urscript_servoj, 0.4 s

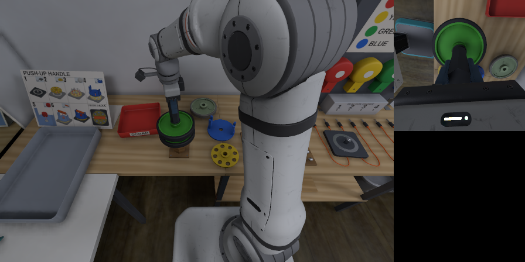R joints -29 15 104 0 61 106, 478 234 294, 0 -1 -100, 97 24 0, 32. Torso joints 517. Base. Camera 0 149 742, 63 0 -78, -1 -100 0
servoj([-0.5136, 0.2561, 1.8220, -0.0073, 1.0652, 1.8451])
rq_move(182)
set_torso([0.517])
set_base([0.000, 0.000, 0.0000])

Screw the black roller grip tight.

servoj([-0.5118, 0.2566, 1.8225, 0.0025, 1.0621, 2.7185])
rq_move(255)
set_base([0.000, 0.000, -0.0001])
